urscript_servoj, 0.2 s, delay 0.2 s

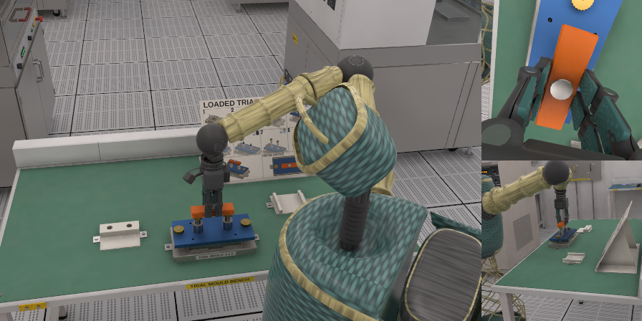R joints 130 61 52 133 -76 -77 22, 531 -255 143, -1 1 -100, 66 -75 -1, 36. Torso joints 614. Base. Camera -134 755 1122, 41 -72 -56, -86 -51 3
servoj([2.2753, 1.0670, 0.9153, 2.3196, -1.3336, -1.3408, 0.3903])
rq_move(174)
set_torso([0.614])
set_base([0.000, 0.000, 0.0000])

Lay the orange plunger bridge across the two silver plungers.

servoj([2.2682, 1.0675, 0.9068, 2.3218, -1.3476, -1.3304, 0.3921])
rq_move(255)
set_base([0.000, 0.000, -0.0003])
